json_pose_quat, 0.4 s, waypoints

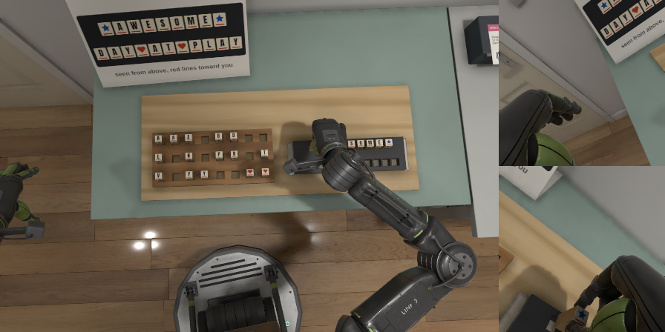R 502 -329 96, 0 -1 -100, 99 -17 0, 6, tips 15 31 124, 16 59 125, 7 45 63, -10 42 56, -22 41 51. L 481 312 244, 0 0 -100, -100 0 0, 96, tips 15 12 123, 21 -106 124, 4 -106 125, -13 -107 122, -28 -104 102. Base. Camera 329 -125 1060, 15 -3 -99, -20 -98 -1
{"right": {"position": [0.502, -0.329, 0.096], "rotation": [0.001, 0.763, 0.646, -0.004], "gripper": 0.006, "thumb": [0.015, 0.031, 0.124], "index": [0.016, 0.059, 0.125], "middle": [0.007, 0.045, 0.063], "ring": [-0.010, 0.042, 0.056], "little": [-0.022, 0.041, 0.051]}, "left": {"position": [0.481, 0.312, 0.244], "rotation": [0.001, 0.707, -0.707, -0.001], "gripper": 0.096, "thumb": [0.015, 0.012, 0.123], "index": [0.021, -0.106, 0.124], "middle": [0.004, -0.106, 0.125], "ring": [-0.013, -0.107, 0.122], "little": [-0.028, -0.104, 0.102]}, "base": [0.000, 0.000, 0.000]}

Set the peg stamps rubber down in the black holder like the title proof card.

{"right": {"position": [0.502, -0.330, 0.087], "rotation": [0.002, 0.764, 0.646, -0.004], "gripper": 0.000, "thumb": [0.016, 0.044, 0.121], "index": [0.017, 0.047, 0.120], "little": [-0.021, 0.041, 0.051]}}
